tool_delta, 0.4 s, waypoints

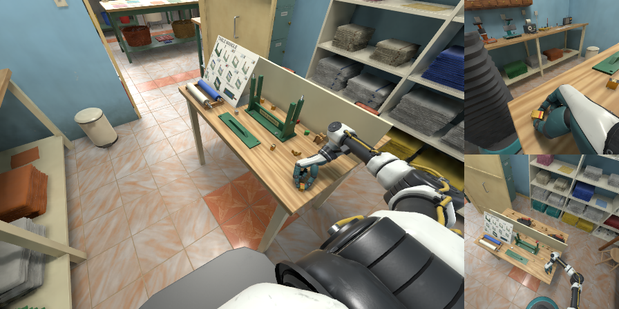R 279 597 363, -20 73 -65, -96 1 30, 4, tips 15 32 124, 16 58 125, 6 44 72, -10 40 64, -21 39 57. Base. Head -29 47. Camera 613, 1 75 66, 100 -1 0

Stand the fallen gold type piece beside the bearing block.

R510501464501493505496t501514496i502488496m500500495r500500495l501500497 B500500500
